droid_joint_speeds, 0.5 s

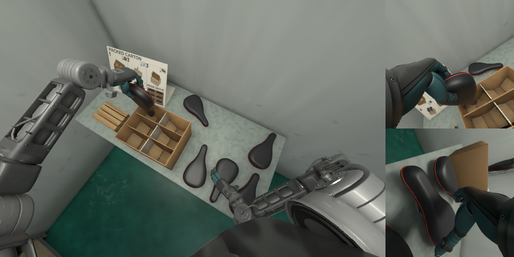R joints -10 49 -84 118 -57 -82 59, 154 -199 77, 31 -54 -78, 87 50 0, 96, tips 15 -26 115, 21 119 115, 4 120 117, -12 121 113. L joints 81 21 -82 71 88 -54 -13, 648 -9 402, 2 -2 -100, -51 86 -3, 30, tips 15 -22 125, 24 -67 125, 6 -67 125, -10 -43 56. Torso joints 457. Base. Head -30 68. Camera 209 -29 896, 32 -19 -93, -50 -86 0

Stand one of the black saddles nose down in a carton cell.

[0.02, -0.05, 0.03, -0.24, 0.00, 0.13, 0.14, 0.00, 0.000, 0.000, 0.000, 0.000, 0.000, 0.000, 0.000, 0.000, 0.000, 0.000, 0.000, 0.000, -0.27, -0.08, -0.10, -0.19, -0.06, 0.28, -0.16, 0.84, 0.000, 0.000, 0.000, 0.000, 0.000, 0.000, 0.000, 0.000, 0.000, 0.000, 0.000, 0.000, 0.000, 0.000, 0.000, 0.000, 0.00, 0.00]
